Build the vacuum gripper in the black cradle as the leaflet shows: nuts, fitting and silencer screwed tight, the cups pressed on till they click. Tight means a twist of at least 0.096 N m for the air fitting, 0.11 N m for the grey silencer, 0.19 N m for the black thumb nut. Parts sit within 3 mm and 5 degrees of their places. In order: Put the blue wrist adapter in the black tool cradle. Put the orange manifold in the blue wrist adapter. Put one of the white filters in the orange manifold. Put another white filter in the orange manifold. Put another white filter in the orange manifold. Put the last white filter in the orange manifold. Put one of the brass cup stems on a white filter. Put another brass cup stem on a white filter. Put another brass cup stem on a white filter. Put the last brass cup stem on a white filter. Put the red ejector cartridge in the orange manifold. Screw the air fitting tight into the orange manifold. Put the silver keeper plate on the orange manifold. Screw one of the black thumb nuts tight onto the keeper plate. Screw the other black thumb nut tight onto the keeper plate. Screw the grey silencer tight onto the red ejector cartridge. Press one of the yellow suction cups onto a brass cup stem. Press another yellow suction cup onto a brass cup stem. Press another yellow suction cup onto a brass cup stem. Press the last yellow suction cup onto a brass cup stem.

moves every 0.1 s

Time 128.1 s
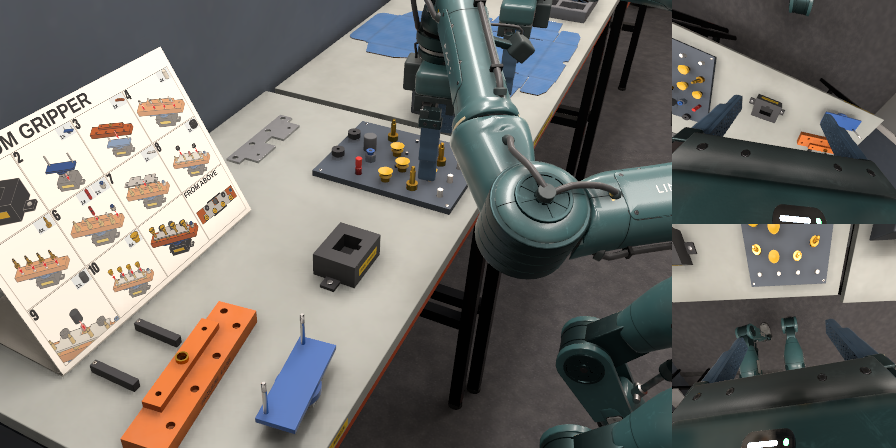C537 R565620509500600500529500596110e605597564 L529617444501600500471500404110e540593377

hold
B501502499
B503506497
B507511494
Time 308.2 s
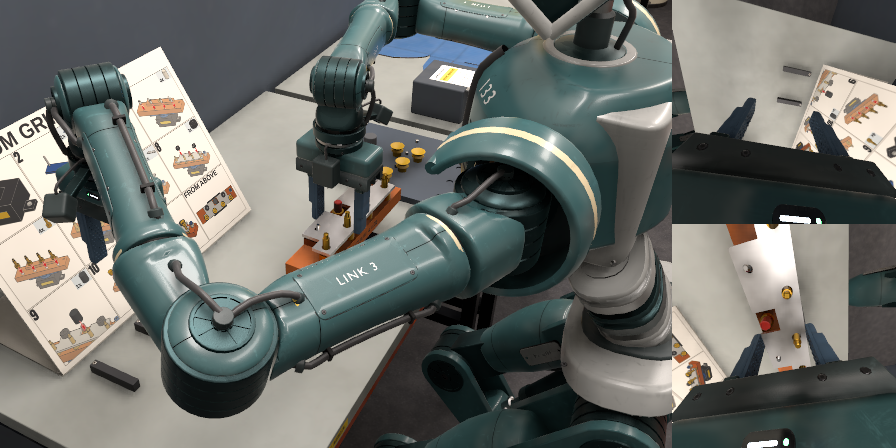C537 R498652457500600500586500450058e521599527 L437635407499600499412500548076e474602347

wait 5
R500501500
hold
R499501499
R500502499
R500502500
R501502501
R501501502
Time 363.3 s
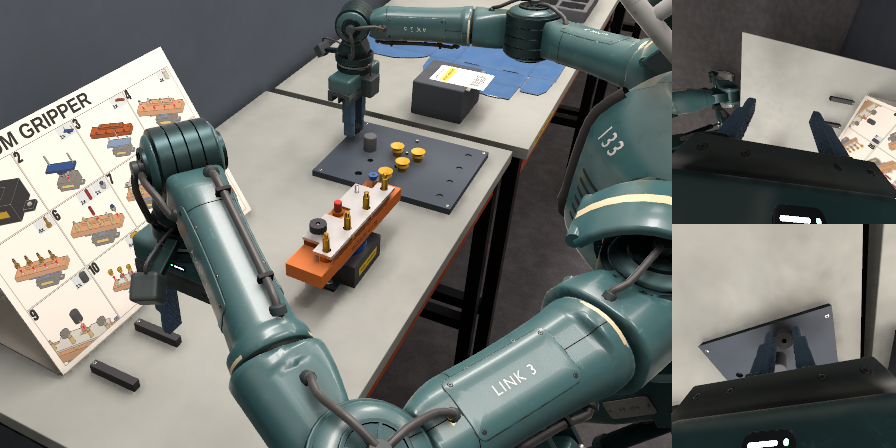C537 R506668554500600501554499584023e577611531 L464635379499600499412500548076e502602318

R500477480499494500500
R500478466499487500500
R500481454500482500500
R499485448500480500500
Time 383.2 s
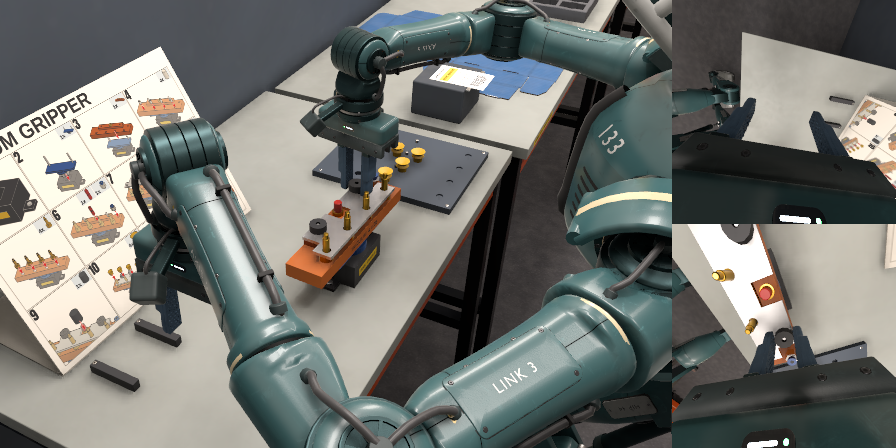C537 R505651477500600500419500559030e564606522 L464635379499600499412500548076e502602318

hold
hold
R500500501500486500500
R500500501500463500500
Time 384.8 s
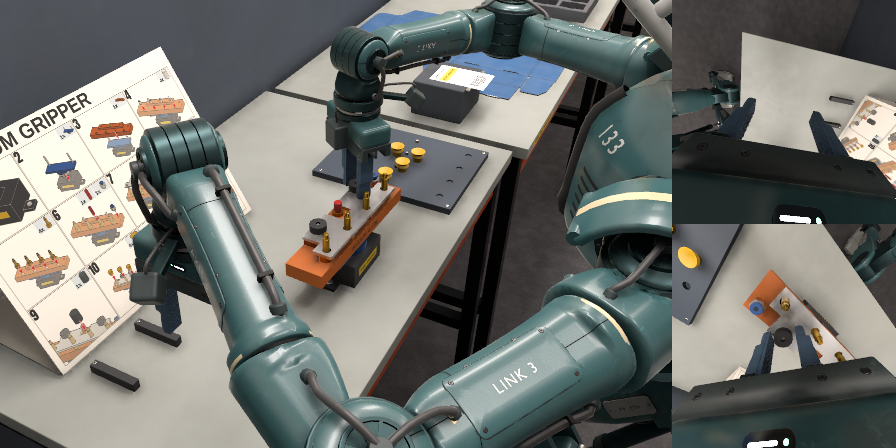C537 R505651477500600500555500416031e564605522 L464635379499600499412500548076e502602318

R500500500500439500500
R500500500500439500500
R500500500500439500500
R500500500500439500500
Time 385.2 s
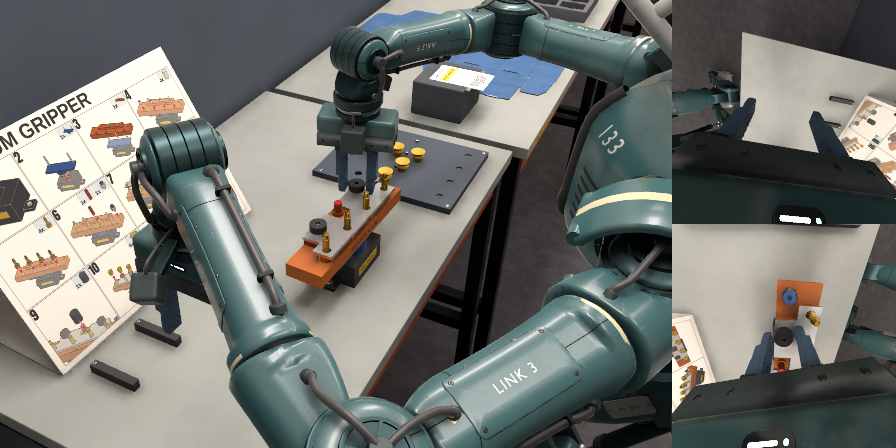C537 R505651477500600500599500489031e564605522 L464635379499600499412500548076e502602318

R500500500500438500500
R500500500500438500500
R500500500500439500500
R500500500500439500500
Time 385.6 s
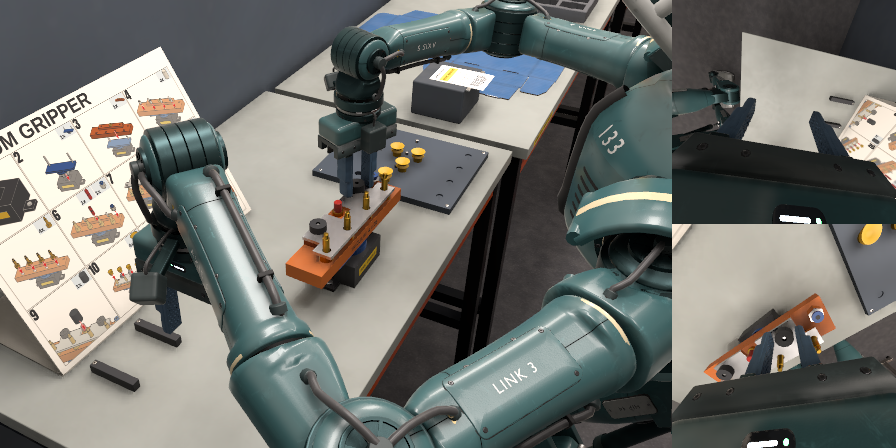C537 R505651477500600500571500570031e564605522 L464635379499600499412500548076e502602318

R500500500500439500500
R500500500500439499500
R500500500500439499500
R500500500500438500500
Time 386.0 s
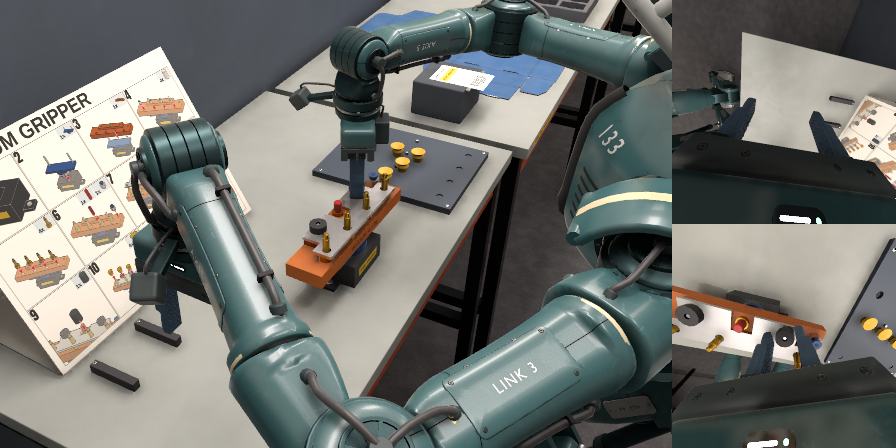C537 R505651477500600500491500600031e564604521 L464635379499600499412500548076e502602318

R500500500499451500489
R500499500500475500500
hold
R500500499
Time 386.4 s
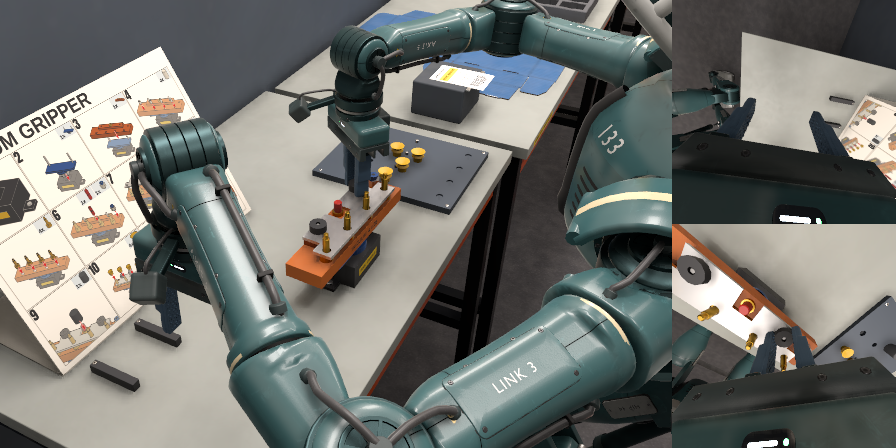C537 R505651477500600500459500591023e564604522 L464635379499600499412500548076e502602318

R500500500500514500500
R500500500500537500496
R500500499500555500500
R500500499500560500500
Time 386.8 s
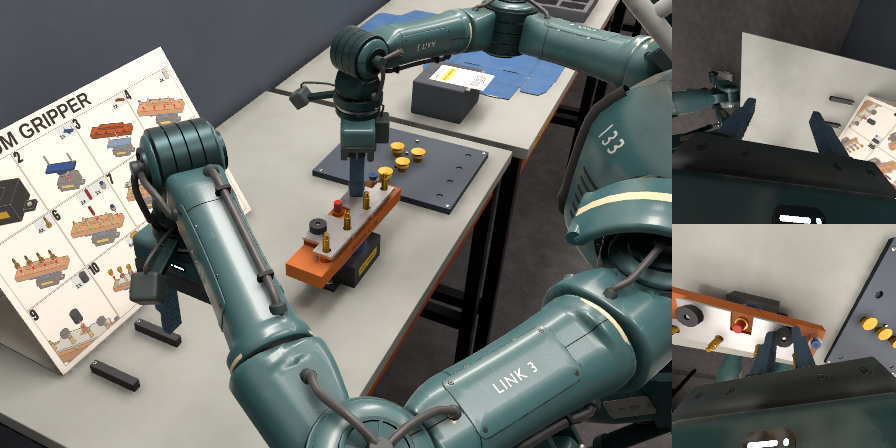C537 R505651477500600500514500599023e564605522 L464635379499600499412500548076e502602318

R500500499500561500500
R500500499500561500500
R500500499500561500500
R500500499500561500500
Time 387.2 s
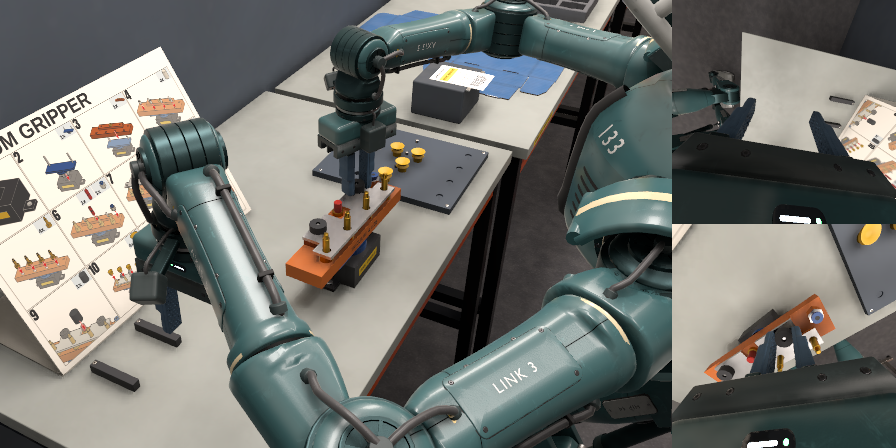C537 R505651477500600500585500553023e564605522 L464635379499600499412500548076e502602318

R500500499500562500500
R500500499500562500500
R500500499500561500500
R500500499500561500500
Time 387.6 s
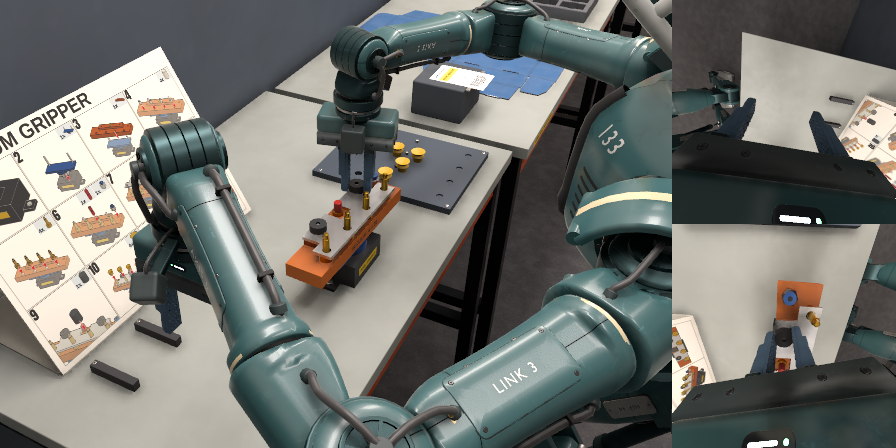C537 R505651477500600500594500467023e564606522 L464635379499600499412500548076e502602318

R500500499500561500500e501497501
R500500499500562500500
R500500499500562500500
R500500499500561500500
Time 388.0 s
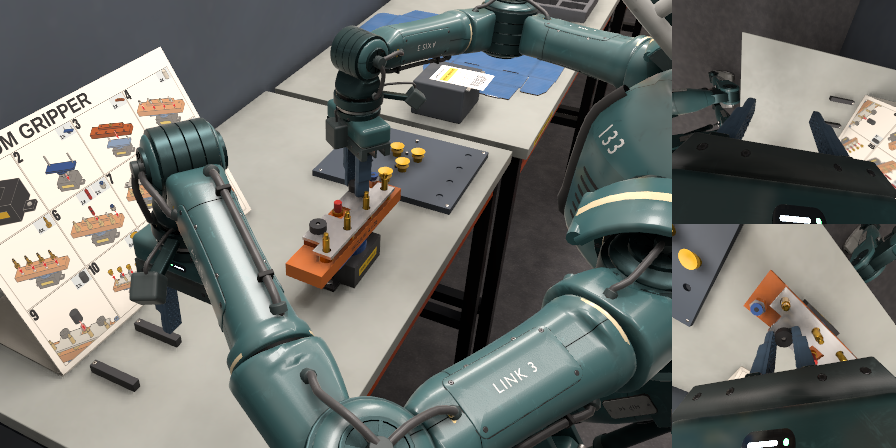C537 R505651477500600500534500406023e564605522 L464635379499600499412500548076e502602318

R500500499500561500500
R500500499500561500500
R500500499500561500500
R500500499500561499500
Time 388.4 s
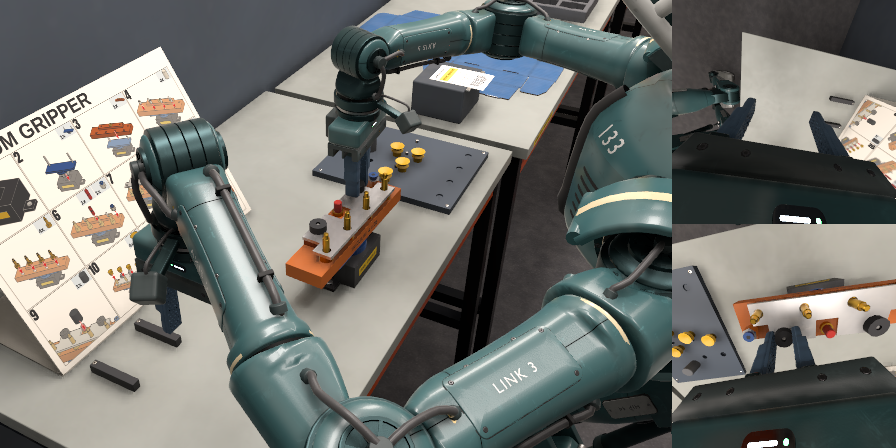C537 R505651477500600500449500414023e564605522 L464635379499600499412500548076e502602318

R500500499500562499500
R500500499500562500500
R500500499500561500500
R500500500500561500500
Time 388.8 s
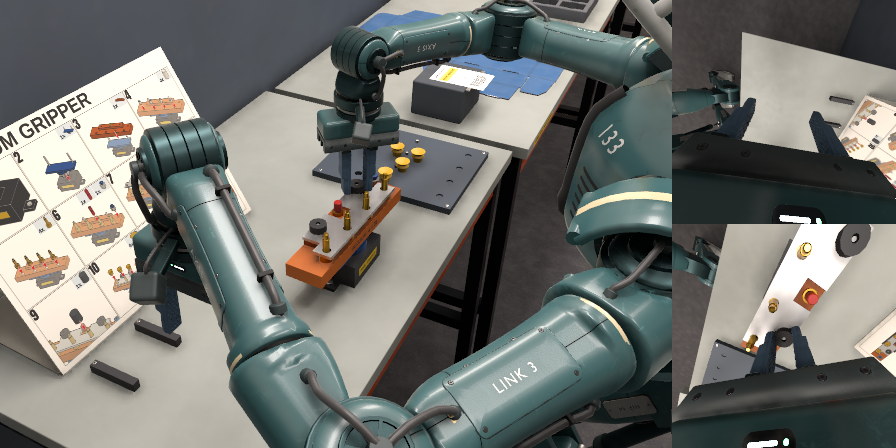C537 R505651477500600500401500485023e564606522 L464635379499600499412500548076e502602318

R500500499500561500500
R500500499500562499500
R500500499500548499500
R500500499500525500500
